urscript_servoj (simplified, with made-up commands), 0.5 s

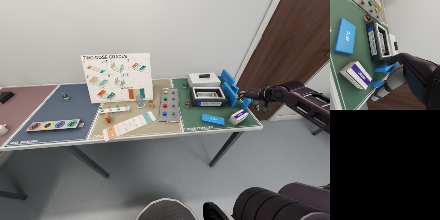R joints 118 96 -121 92 76 -44 -22, 439 -551 137, 12 -41 -91, 96 27 0, 81, tips 13 -11 103, 20 89 104, 5 90 105, -9 33 56, -18 33 50. Torso joints 628. Base. Camera 127 -25 550, 67 -18 -72, -26 -96 0
servoj([2.0555, 1.6766, -2.1169, 1.6078, 1.3316, -0.7600, -0.3905])
rq_move(0)
set_thumb([0.013, -0.011, 0.103])
set_index([0.020, 0.089, 0.104])
set_middle([0.005, 0.090, 0.105])
set_ring([-0.009, 0.033, 0.056])
set_little([-0.018, 0.033, 0.050])
set_torso([0.628])
set_base([0.000, 0.000, 0.0000])

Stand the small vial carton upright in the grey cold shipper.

servoj([2.0035, 1.6556, -2.1692, 1.5833, 1.3291, -0.6601, -0.3677])
rq_move(45)
set_thumb([0.013, 0.000, 0.104])
set_index([0.020, 0.081, 0.105])
set_middle([0.005, 0.079, 0.105])
